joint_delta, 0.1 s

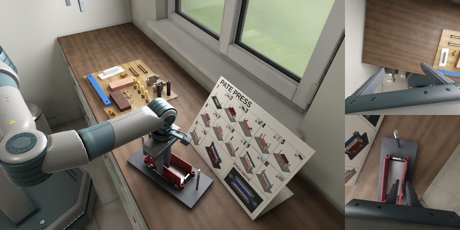R joints 97 107 -102 95 -92 85 -103, 298 -760 68, 0 0 -100, -100 -3 0, 24. L joints 110 37 -96 81 105 -98 45, 676 256 292, 0 0 -100, 0 -100 0, 128. Torso joints 661. Base. Camera -72 -1119 795, 56 48 -68, 65 -76 0

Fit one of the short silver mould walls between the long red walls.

B500500500
